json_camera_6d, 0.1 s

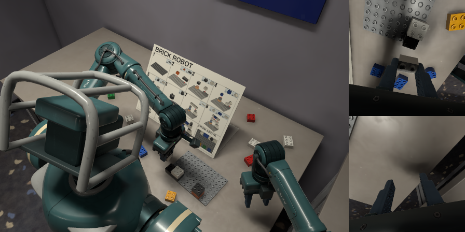R 252 263 797, 4 80 60, 99 -9 6, 46. L -26 132 905, -10 61 78, -60 59 -54, 31. Base. Camera 856, -2 -67 -74
{"right": {"position": [0.252, 0.263, 0.797], "rotation": [-0.097, -0.597, 0.796, 0.995, -0.087, 0.056], "gripper": 0.046}, "left": {"position": [-0.026, 0.132, 0.905], "rotation": [0.795, 0.524, -0.306, -0.598, 0.590, -0.543], "gripper": 0.031}, "base": [0.000, 0.000, 0.000]}

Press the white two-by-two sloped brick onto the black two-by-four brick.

{"right": {"position": [0.252, 0.263, 0.797], "rotation": [-0.097, -0.598, 0.796, 0.995, -0.087, 0.056], "gripper": 0.046}, "left": {"position": [-0.015, 0.149, 0.904], "rotation": [0.727, 0.584, -0.361, -0.680, 0.542, -0.493], "gripper": 0.021}, "base": [0.000, 0.000, 0.000]}
